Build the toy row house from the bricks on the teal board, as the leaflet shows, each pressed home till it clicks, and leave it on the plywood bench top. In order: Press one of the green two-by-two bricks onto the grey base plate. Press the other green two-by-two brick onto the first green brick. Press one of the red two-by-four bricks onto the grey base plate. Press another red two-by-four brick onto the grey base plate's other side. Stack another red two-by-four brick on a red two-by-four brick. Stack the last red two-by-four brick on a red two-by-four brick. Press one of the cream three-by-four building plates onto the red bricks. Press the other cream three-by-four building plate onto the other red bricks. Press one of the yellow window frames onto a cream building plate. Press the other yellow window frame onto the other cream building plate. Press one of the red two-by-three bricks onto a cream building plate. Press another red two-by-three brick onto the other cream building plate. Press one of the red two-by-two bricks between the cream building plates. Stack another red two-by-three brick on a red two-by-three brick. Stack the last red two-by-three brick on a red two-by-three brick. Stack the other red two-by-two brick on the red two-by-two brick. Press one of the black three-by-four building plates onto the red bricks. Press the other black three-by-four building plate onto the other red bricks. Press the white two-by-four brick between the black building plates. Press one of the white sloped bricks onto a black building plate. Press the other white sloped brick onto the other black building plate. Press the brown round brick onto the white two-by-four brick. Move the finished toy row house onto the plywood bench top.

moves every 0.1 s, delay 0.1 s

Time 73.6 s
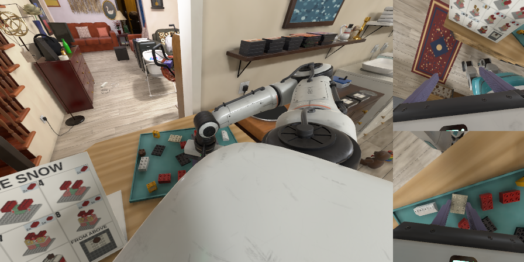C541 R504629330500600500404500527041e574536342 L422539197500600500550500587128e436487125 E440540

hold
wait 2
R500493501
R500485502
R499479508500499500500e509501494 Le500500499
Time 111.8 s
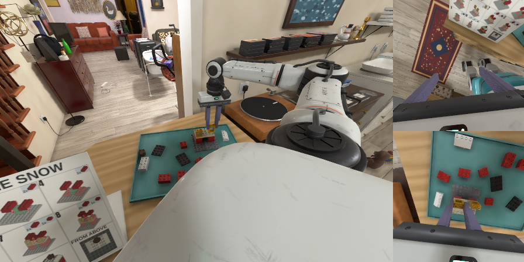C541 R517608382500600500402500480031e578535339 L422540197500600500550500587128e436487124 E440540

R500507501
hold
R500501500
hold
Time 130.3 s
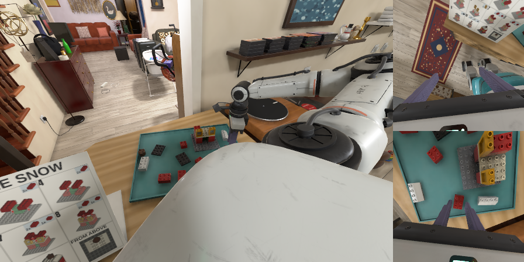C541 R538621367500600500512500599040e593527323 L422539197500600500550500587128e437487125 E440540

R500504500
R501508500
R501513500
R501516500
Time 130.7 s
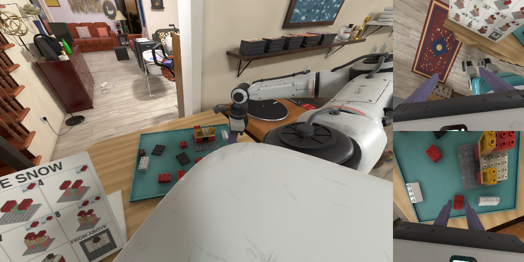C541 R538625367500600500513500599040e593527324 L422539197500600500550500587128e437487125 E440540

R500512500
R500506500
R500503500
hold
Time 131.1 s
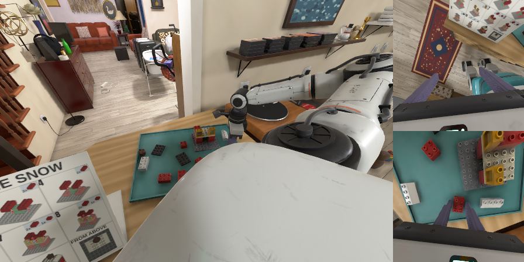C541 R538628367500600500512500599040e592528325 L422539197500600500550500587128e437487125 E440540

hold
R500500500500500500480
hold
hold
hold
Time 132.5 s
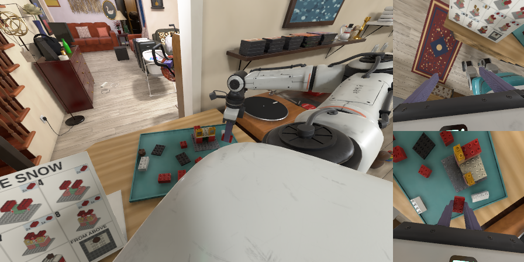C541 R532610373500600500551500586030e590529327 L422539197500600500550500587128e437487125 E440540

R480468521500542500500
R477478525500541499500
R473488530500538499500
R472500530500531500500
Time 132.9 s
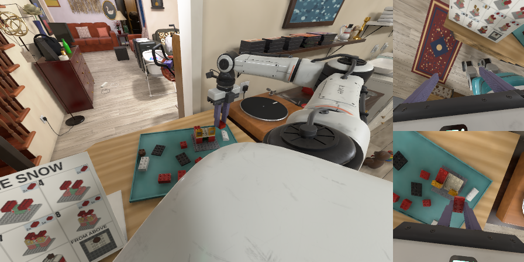C541 R522600384500600500591500541030e580532337 L422539197500600500550500587128e437487125 E440540

R475509527501524500500
R486520516501513500500
R496528506
R500526501501500501500
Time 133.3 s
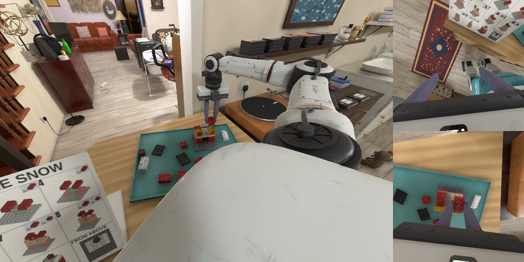C541 R515608392501600499598499519030e572535343 L422539197500600500550500587128e437487125 E440540

R500519500
R500511500
R500506500
hold
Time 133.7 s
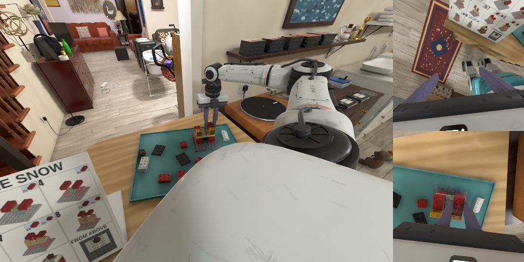C541 R515614392500600500598500519030e572536344 L422539197500600500550500587128e437487125 E440540

R500501499
hold
hold
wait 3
R501501498
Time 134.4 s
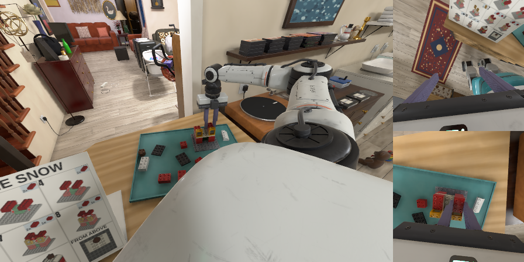C541 R515614392500600500598500520030e572535343 L422539197500600500550500587128e437487125 E440540

R501501496
R501502497
R500502499
R500503500
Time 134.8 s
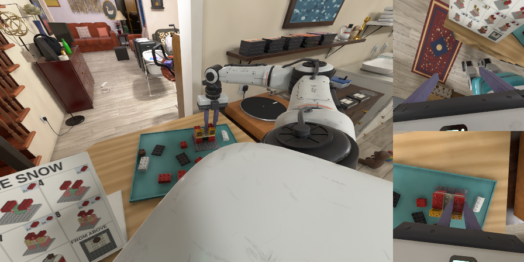C541 R515615390500600500598500520030e573535343 L422539197500600500550500587128e437487125 E440540

R500504500
R500506500
R500509500
R500512500
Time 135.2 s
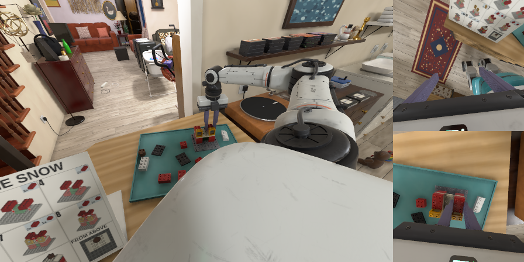C541 R515616391500600501598500519030e572535344 L422540197500600500550500587128e436487125 E440540

R500513500
hold
R500511500500500498500
R500511500500500499500
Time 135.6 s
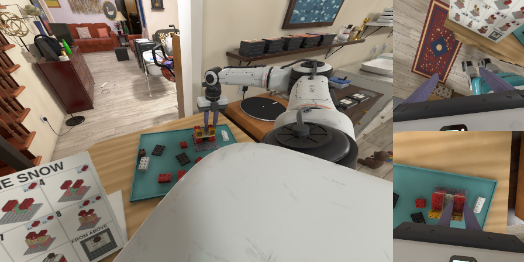C541 R515616391500600500598499519030e572536344 L422540197500600500550500587128e436488125 E440540

R500510500
R500506500
R500501500
R500498500
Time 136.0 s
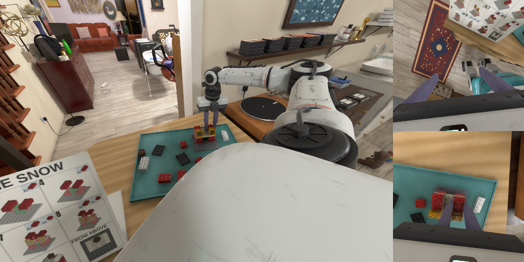C541 R515616391501600500598499519030e572535343 L422539197500600500550500587128e436487125 E440540

R500496500
hold
hold
R500499500
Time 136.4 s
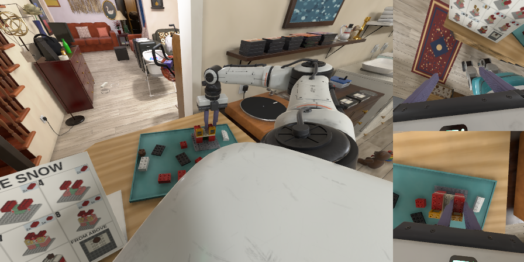C541 R516615390501600500598499519030e572535343 L422539197500600500550500587128e437487125 E440540

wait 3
R500502500
R500503500500500501510
R500503499500500501506
hold
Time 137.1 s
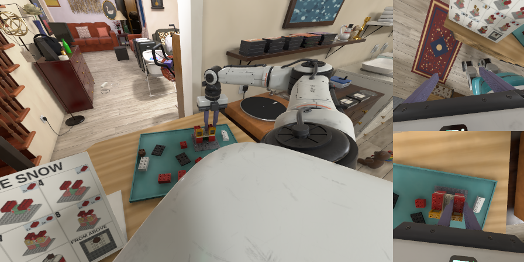C541 R516616390500600500598500519030e573535343 L422539197500600500550500587128e437487125 E440540

R500500500
R500499501
R500493500
R499485500
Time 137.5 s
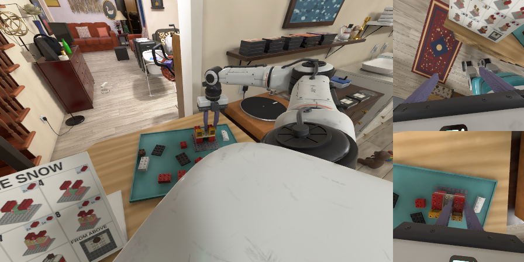C541 R516615390500600500598500519036e573535343 L422539197500600500550500587128e437487125 E440540

R499476499
R496471498500500500504
R484475492499499500500
R470484486
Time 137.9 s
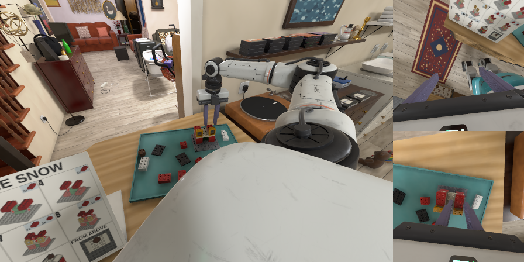C541 R514604390500600501598500519036e572535343 L422539197500600500550500587128e436487125 E440540

R459492481500498499500
R453499478500497499500
R452510478500497500500
R456522479500497501500
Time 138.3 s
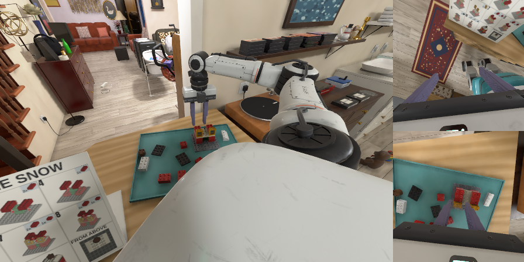C541 R495602381501600500597499523040e561539349 L422539197500600500550500587128e437487125 E440540

R467533484500497501500e478509508
R478539489500498500500e483508505
R487532495
R495521497500499501500
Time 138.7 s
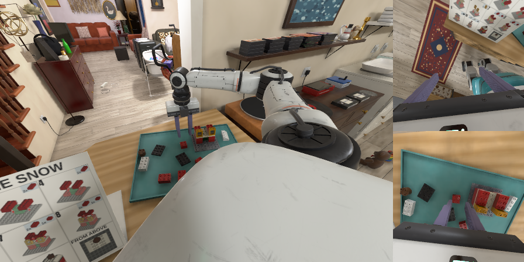C541 R482617375501600500596499526040e552544352 L422539197500600500550500587128e437487125 E440540

R499512499
R500507500
R500503501
hold
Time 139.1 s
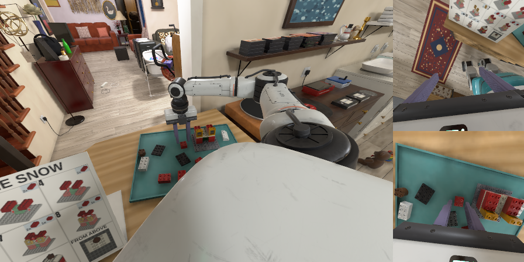C541 R481621375500600500596500527040e552544352 L422539197500600500550500587128e436487125 E440540

hold
hold
hold
R501503500
R502508500499500499500
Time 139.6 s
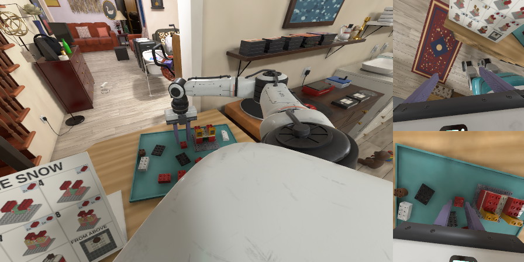C541 R482622375500600500596500527040e553544352 L422539197500600500550500587128e437487125 E440540

R502513501
R500516500500500500500
R500513500
R500507500
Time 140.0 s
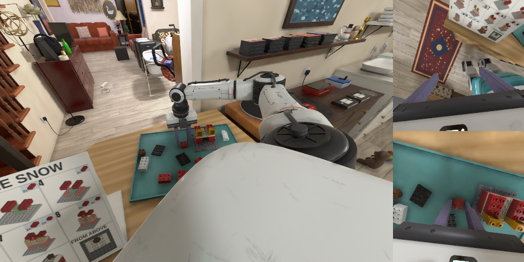C541 R482628375500600500596500527040e552546352 L422539197500600500550500587128e437487125 E440540

hold
R500501500
R500500500500500500480
hold
hold
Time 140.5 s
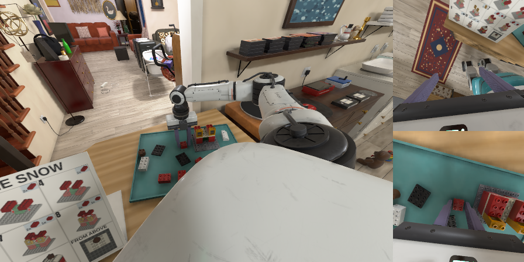C541 R482628375500600500596500527040e552546352 L422539197500600500550500587128e436487125 E440540

hold
hold
hold
R500493500
R500485500
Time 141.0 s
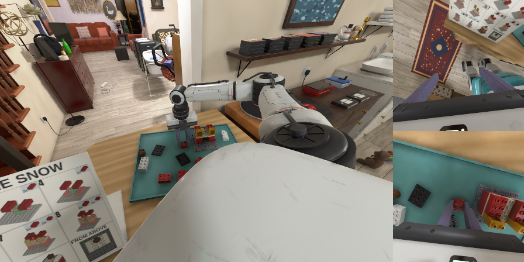C541 R482628375500600500596500527030e552546352 L422539197500600500550500587128e436487125 E440540

R500477500
R500472499
R500470500
R501471500
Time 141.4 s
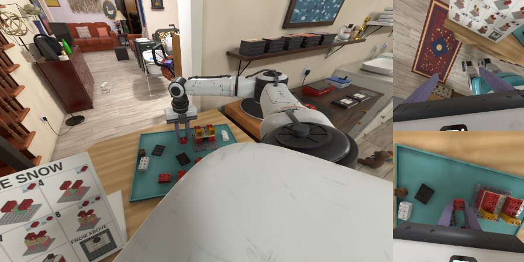C541 R482617375500600500596500527030e553543352 L422539197500600500550500587128e436487125 E440540

R503472501
R507474502500498500500
R512480504500490500500
R517488506500481500500
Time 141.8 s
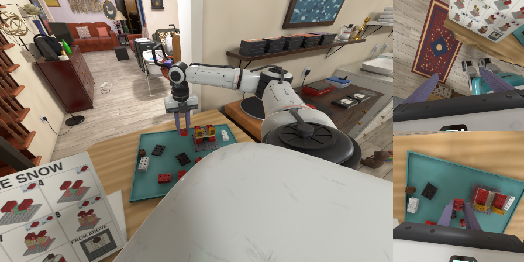C541 R484606375500600500595500530030e556541351 L422539197500600500550500587128e437487125 E440540

R520495506500471500500
R521498507500464500500
R521499507500459499500
R521500507500456499500
